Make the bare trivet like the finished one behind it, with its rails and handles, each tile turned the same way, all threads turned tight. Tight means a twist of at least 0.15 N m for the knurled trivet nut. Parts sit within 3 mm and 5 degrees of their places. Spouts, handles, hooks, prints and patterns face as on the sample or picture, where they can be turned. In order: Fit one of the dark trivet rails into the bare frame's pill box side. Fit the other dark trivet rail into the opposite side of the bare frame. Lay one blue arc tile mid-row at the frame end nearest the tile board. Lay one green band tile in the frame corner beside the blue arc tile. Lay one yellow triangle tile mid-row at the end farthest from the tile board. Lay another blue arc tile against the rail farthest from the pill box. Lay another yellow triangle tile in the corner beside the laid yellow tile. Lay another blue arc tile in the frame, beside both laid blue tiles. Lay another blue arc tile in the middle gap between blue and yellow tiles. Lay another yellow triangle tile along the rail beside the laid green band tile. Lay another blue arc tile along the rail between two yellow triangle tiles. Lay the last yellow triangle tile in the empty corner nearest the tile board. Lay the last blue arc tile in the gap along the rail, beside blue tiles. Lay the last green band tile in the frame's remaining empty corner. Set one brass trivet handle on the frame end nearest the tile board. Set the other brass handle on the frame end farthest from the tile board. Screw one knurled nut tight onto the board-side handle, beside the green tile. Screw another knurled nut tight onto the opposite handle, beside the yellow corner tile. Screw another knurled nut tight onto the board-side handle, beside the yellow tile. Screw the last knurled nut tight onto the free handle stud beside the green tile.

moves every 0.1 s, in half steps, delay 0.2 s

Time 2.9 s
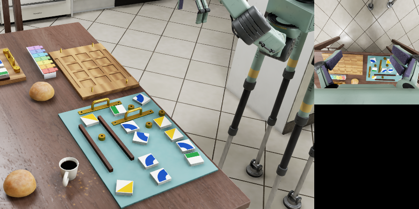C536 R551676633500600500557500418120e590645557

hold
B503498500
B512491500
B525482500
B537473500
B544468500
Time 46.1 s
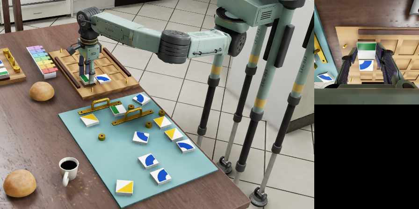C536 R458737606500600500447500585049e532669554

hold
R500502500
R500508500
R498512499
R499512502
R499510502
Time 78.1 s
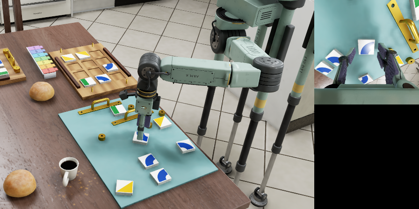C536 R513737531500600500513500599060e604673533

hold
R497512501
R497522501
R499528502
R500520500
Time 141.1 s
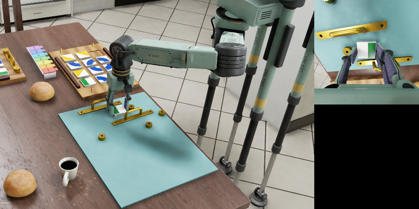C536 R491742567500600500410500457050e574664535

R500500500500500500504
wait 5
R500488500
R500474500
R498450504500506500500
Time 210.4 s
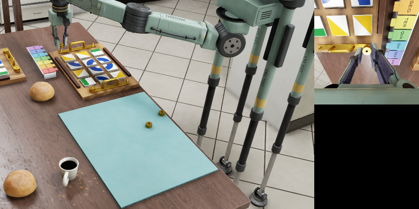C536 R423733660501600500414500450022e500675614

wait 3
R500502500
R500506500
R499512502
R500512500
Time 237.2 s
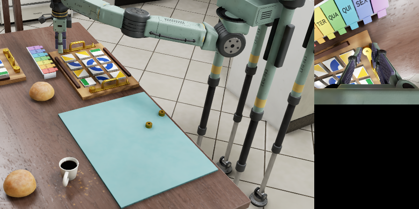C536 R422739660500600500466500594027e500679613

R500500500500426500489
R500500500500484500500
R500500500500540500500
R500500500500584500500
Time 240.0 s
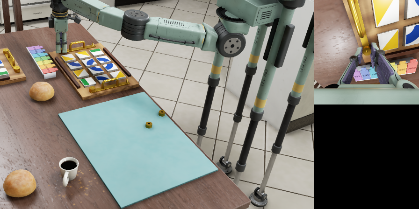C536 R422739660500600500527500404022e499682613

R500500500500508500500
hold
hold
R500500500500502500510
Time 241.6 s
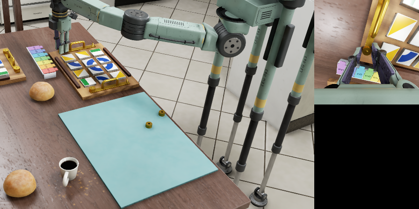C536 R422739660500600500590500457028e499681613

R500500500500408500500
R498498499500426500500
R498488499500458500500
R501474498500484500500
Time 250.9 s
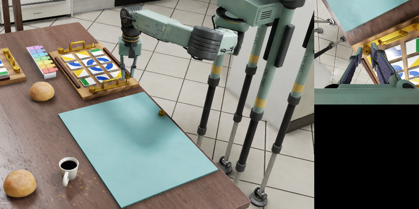C536 R496733612500600500401500487022e554657544

R500510500
R500510500
R500512500
R500512500
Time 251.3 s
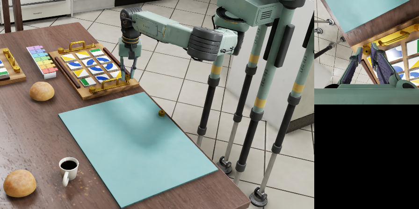C536 R496736612500600500401500487022e554658544

R500510500
R500510500
R500508500
hold
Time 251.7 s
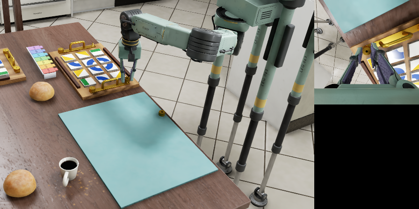C536 R496738612500600500401500487022e553659544

R500500500
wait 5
R500500500500530500500
R500500500500562500500
R500500500500592500500
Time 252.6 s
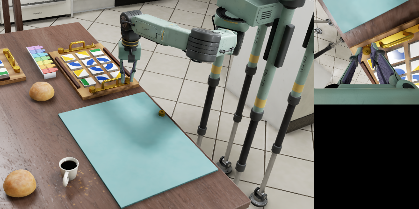C536 R496738612500600500400500500022e553659543

R500500500500606500500
R500500500500616500500
R500500500500616500500
R500500500500618500500e494536493
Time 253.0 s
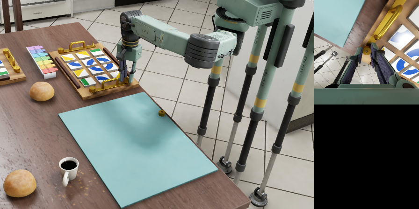C536 R496738612500600500420500560022e552665542

R500500500500618500500
R500500500500618500500
R500500500500616500500
R500500500500618500500
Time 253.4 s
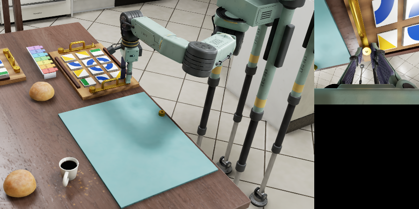C536 R496738612500600500490500600022e552671540

R500500500500618500500
R500500500500618500500
R500500500500618500500e494530500
R500500500500618500500
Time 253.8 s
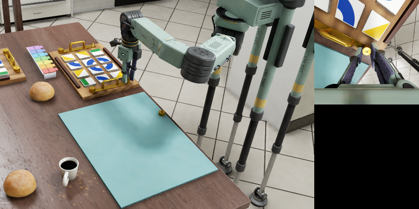C536 R496738612500600500574500567022e551676540

R500500500500618500500
R500500500500618500500
R500500500500618500500
R500500500500616500500
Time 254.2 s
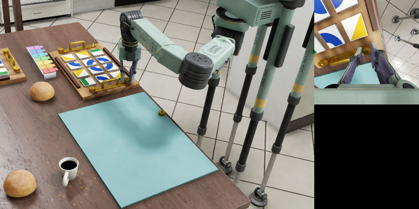C536 R496738612500600500600500490022e550681539

R500500500500616500500
R500500500500618500500
R500500500500620500500
R500500500500620500500e495522502
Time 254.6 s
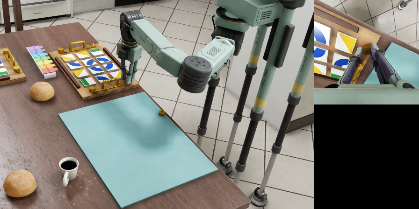C536 R496738612500600500560500420022e550684539

R500500500500616500500
R500500500500618500500
R500500500500616500500
R500500500500602500500
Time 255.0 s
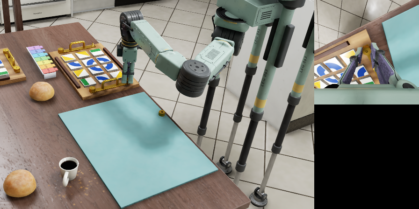C536 R496738612500600500492500400022e549688539

R500500500500578500500
R500500500500548500500
hold
R500500500500504500500
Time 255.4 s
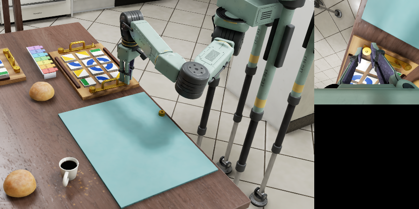C536 R496738612500600500439500421022e549689540

hold
hold
R500500500500470500510
R500500500500438500506
R500500500500408500500e503494497
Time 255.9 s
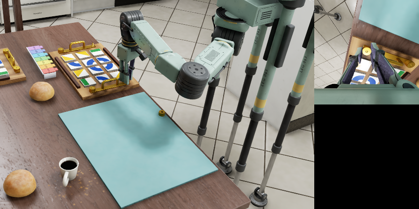C536 R496738612500600500443500418024e549689540

R500500500500392500500
R500500500500386500500
R500500500500384500500
R500500500500382500500
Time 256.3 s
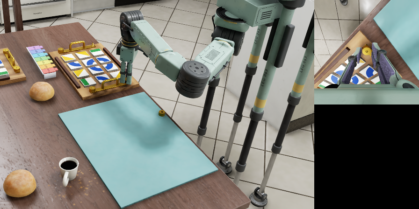C536 R496738612500600500511500401028e549687539

R500500500500382500500e503488499
R498500499500384500500
R498500499500384500500
R500500500500384500500
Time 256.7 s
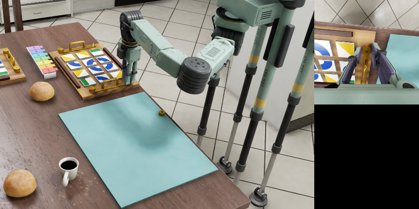C536 R496738612500600500581500441028e550684539

R500500500500382500500
R500500500500384500500e502486501
R501500498500384500500
R501500498500380500500
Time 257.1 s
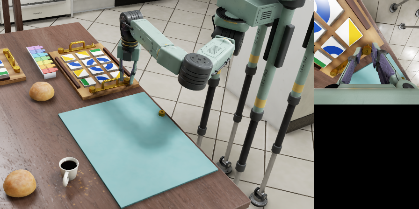C536 R496738612500600500600500509028e550680540

R500500500499384502500
R500500500500382500500
R502500501500382500500
R501500498500382500500e504482502
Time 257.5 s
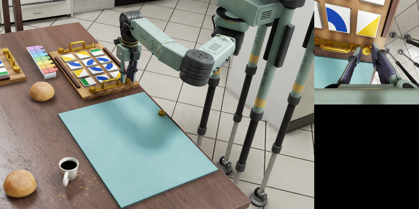C536 R496738612500600500561500580028e551675540

R500500500500382500500
R500500500500382500500
R500500500500382500500
R502500501500382500500
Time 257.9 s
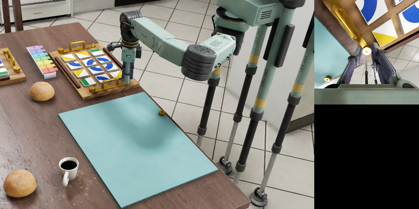C536 R496738612500600500482500598028e552671541

R502500501500382500500
R500498500500384500500
R500498500500386500500e503474508
R500500500500398500500
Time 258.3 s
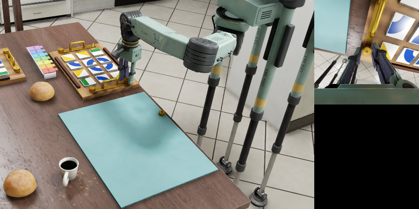C536 R496738612500600500415500552028e552664542

R500500500500424500491
R500500500500482500500
R500500500500542500500
R500500500500586500500
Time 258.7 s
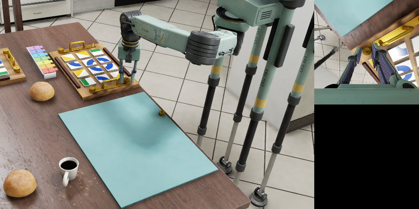C536 R496738612500600500400500493025e553660543

R500500500500610500500
R500500500500616500495e496538490
R500500500500618500500
R500500500500618500500
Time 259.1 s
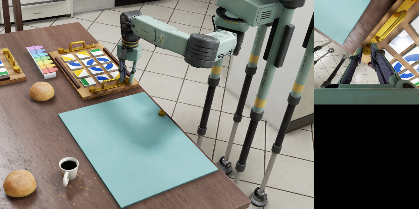C536 R496738612500600500420500560022e552666542

R500500500500620500500
R500500500500616500500
R500500500500616500500
R500500500500618500500e494530498
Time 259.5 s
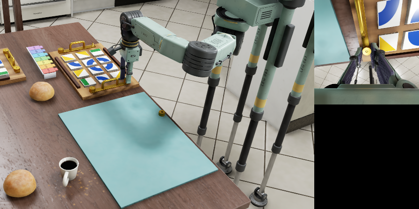C536 R496738612500600500490500600022e552672540

R500500500500616500500
R500500500500616500500
R500500500500616500500
R500500500500618500500
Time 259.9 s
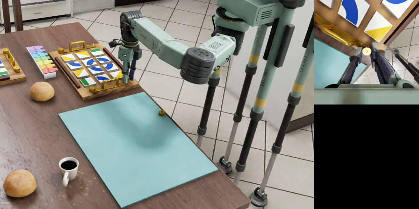C536 R496738612500600500559500581022e551677540

R500500500498618499500
R500500500498616499500e494526500
R500500500500616500500
R500500500500618500500
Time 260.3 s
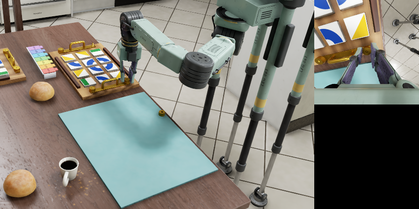C536 R496738612500600500599500511022e550681540

R500500500500618500500
R500500500500616500500
R500500500500618500500
R500500500500618500500
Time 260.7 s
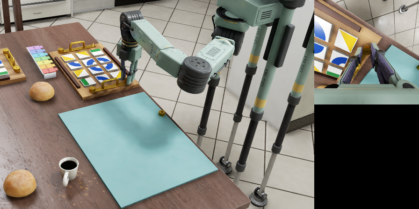C536 R496738612500600500568500427022e550685539

R500500500500620500500
R500500500500618500500
R500500500500614500500
R500500500500602500500e496520500
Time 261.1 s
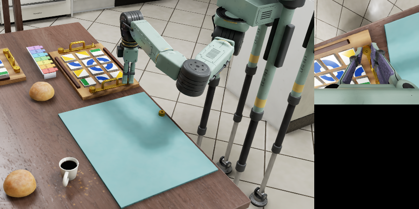C536 R496738612500600500502500400022e549688539

R500500500500584500500
R500500500500548500500
R500500500500518500500
hold
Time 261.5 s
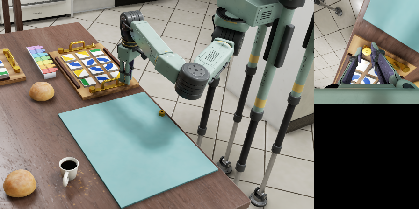C536 R496738612500600500440500420022e549690540

hold
R500500500500470500510
R500500500500438500505
R500500500500410500500
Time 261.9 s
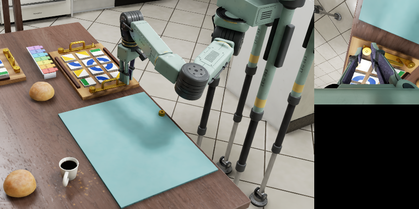C536 R496738612500600500439500421022e549690540

R500500500500394500500
R500500500500384500500
R500500500500384500500
R499500502500382500500e500492500
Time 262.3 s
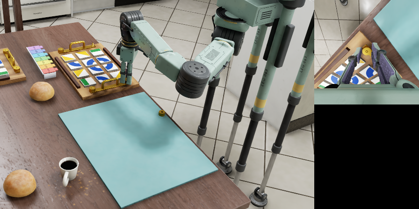C536 R496738612500600500501500400027e549687539

R500500500500382500500
R498500499500382500500
R498500499500384500500
R500500500500384500500
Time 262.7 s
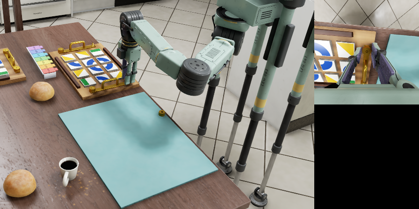C536 R496738612500600500581500441027e550685539

R500500500500384500500
R501500498500382500500
R500500500500384500500
R500500500500382500500e504482500
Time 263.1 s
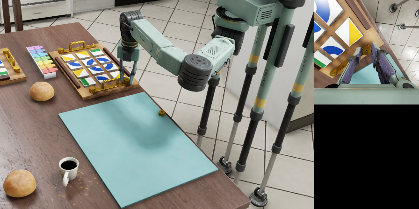C536 R496738612500600500600500509027e550680539

R500500500500384500500
R501500498500382500500
R501500498500382500500
R500500500500384500500e504482502
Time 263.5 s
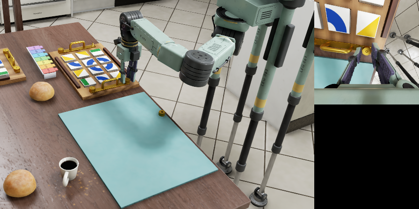C536 R496738612500600500551500586027e551676540

R500500500500382500500
R500500500500382500500
R503500499500382500500
R502500501500384500500
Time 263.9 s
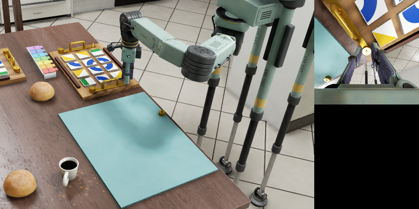C536 R496739611500600500471500596027e552671540

R500500500500382500500e501474507
R499498502500382500500
R500500500500386500500
R500500500500398500500
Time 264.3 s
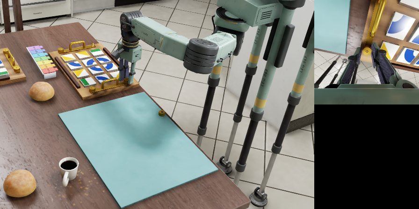C536 R496738612500600500410500544027e552666542

R500500500500422500492
R500500500500482500500
R500500500500542500500e498518495
R500500500500586500500
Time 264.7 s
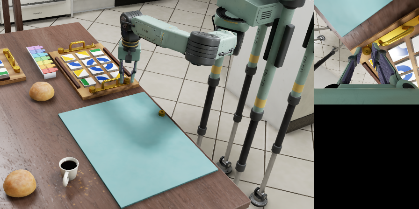C536 R496738612500600500400500493027e553661543

R500500500500606500500
R500500500500616500500
R500500500500618500500
R500500500500618500495e497534492
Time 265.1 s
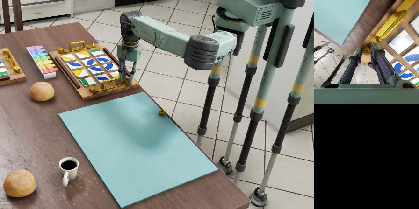C536 R496738612500600500414500552023e552667541

R500500500500618500500
R500500500500618500500
R500500500500616500500
R500500500500618500500
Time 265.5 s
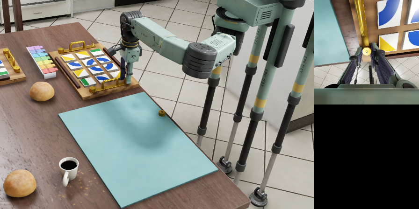C536 R496739612500600500491500600022e552673540

R500500500500618500500
R500500500500618500500
R500500500500618500500e497526497
R500500500500616500500
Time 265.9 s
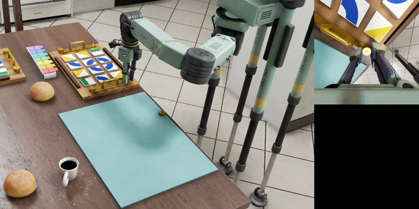C536 R496739612500600500559500580022e551677540

R500500500500618500500
R500500500500616500500
R500500500500618500500
R500500500500616500500e496524500
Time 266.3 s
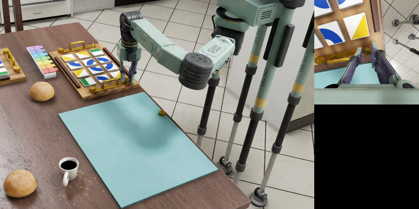C536 R496739612500600500599500510022e550682539

R500500500500618500500
R500500500500618500500
R500500500500620500500
R500500500500620500500
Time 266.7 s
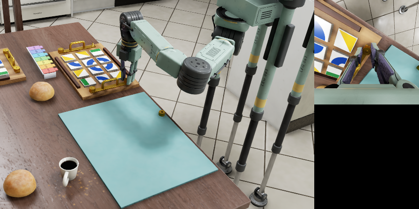C536 R496739612501600500576500435022e549686539

R500500500500618500500
R500500500500616500500
R500500500500616500500
R500500500500602500500e498518499
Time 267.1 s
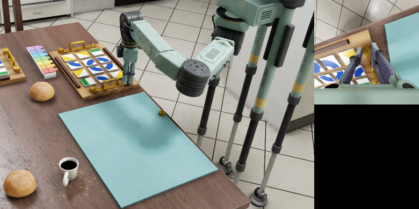C536 R496739612501600500491500400022e549688540

R500500500500584500500
R500500500502548501500
R500500500502518501500
hold
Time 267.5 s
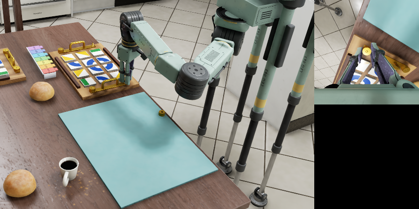C536 R496739612500600500439500421022e549691540

hold
R500500500500470500510
R500500500500438500505
R500500500500410500500
